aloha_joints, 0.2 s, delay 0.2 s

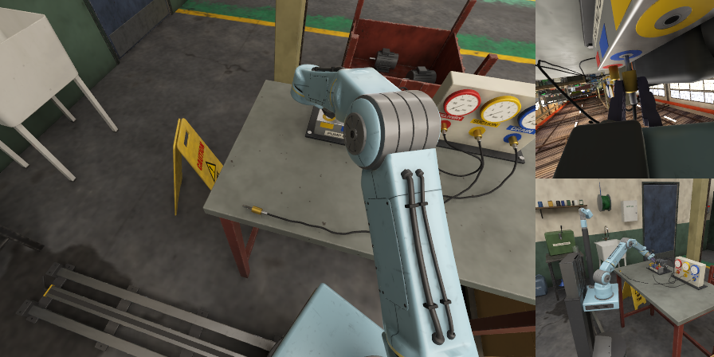R joints -48 53 3 68 -84 84 -89, 598 398 112, 63 -48 -62, 61 79 0, 16. Torso joints 522. Base. Camera -5 229 617, 43 35 -83, 63 -77 0
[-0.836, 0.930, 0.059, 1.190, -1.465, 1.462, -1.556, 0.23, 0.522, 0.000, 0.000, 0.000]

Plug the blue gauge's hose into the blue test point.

[-0.834, 0.968, 0.058, 1.202, -1.470, 1.429, -1.501, 0.01, 0.522, 0.000, 0.000, 0.000]
